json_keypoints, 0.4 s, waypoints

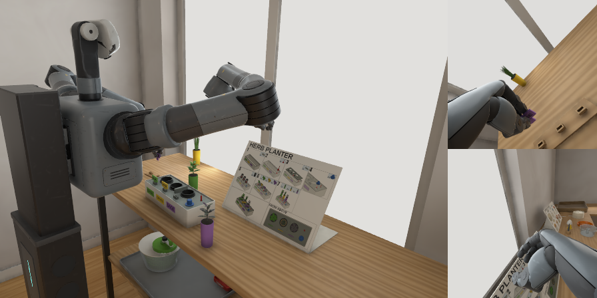R 571 -233 372, 70 10 -71, 14 -99 0, 30, tips 17 24 124, 26 70 125, 6 70 125, -13 40 67. L 522 358 127, 10 17 -98, -99 5 -9, 1, tips 17 -35 123, 24 -52 125, 6 -53 125, -13 -41 61. Camera -349 -885 616, 71 64 -29, 68 -73 3
{"right": {"points": [487.4, -244.5, 457.0, 567.6, -208.0, 371.8, 574.7, -257.3, 372.0], "thumb": [16.8, 23.5, 123.8], "index": [25.6, 70.0, 124.7], "middle": [5.6, 69.7, 124.5], "ring": [-13.1, 40.5, 66.7]}, "left": {"points": [510.0, 337.7, 244.6, 511.3, 358.1, 125.9, 532.2, 357.1, 127.8], "thumb": [17.1, -34.8, 123.4], "index": [23.9, -51.8, 125.3], "middle": [5.6, -52.8, 124.6], "ring": [-13.3, -40.9, 61.2]}}

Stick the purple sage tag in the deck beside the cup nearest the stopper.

{"right": {"points": [487.9, -244.7, 456.7, 568.1, -208.0, 371.5, 575.3, -257.6, 371.7], "thumb": [16.8, 23.6, 123.8], "index": [25.5, 69.9, 124.7], "middle": [5.6, 70.4, 124.6], "ring": [-13.2, 40.5, 66.1]}, "left": {"points": [528.5, 257.1, 297.9, 530.5, 276.5, 179.1, 550.4, 275.3, 180.9], "thumb": [18.5, -38.9, 122.4], "index": [24.0, -49.1, 124.5], "middle": [5.6, -51.5, 124.0], "ring": [-13.2, -40.9, 61.2]}}
